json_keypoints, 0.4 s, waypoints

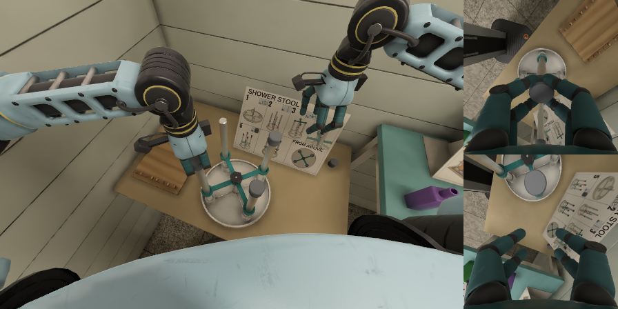R 381 -264 407, 0 0 -100, 100 -8 0, 44, tips 19 -30 131, 19 30 131, -19 30 131, -19 -30 131. L 328 44 369, -2 -1 -100, 97 23 -2, 4, tips 20 10 129, 19 -10 129, -19 -8 129, -19 11 130. Base. Camera 119 -11 745, 49 -8 -87, -15 -99 0
{"right": {"points": [381.3, -264.3, 527.2, 349.3, -261.2, 407.2, 413.4, -266.7, 407.2], "thumb": [18.6, -30.2, 131.1], "index": [18.6, 30.3, 130.9], "middle": [-18.6, 30.0, 130.7], "ring": [-18.6, -30.2, 130.7]}, "left": {"points": [329.9, 45.6, 489.3, 339.7, 47.3, 369.1, 316.1, 41.7, 369.5], "thumb": [20.2, 9.9, 128.6], "index": [18.6, -10.5, 129.3], "middle": [-18.6, -7.7, 129.3], "ring": [-18.6, 11.0, 129.7]}, "base": [0.0, 0.0, 0.000]}

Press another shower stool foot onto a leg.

{"right": {"points": [381.2, -264.1, 527.2, 349.3, -261.1, 407.2, 413.2, -266.5, 407.2], "thumb": [18.6, -30.0, 131.0], "index": [18.6, 30.2, 130.8], "middle": [-18.6, 30.2, 130.5], "ring": [-18.6, -30.1, 130.8]}, "left": {"points": [329.9, 45.2, 466.9, 337.8, 46.3, 346.8, 318.3, 41.7, 347.1], "thumb": [18.1, -5.5, 120.7], "index": [18.6, 16.9, 112.5], "middle": [-18.6, 19.2, 112.3], "ring": [-18.6, -17.9, 112.7]}}
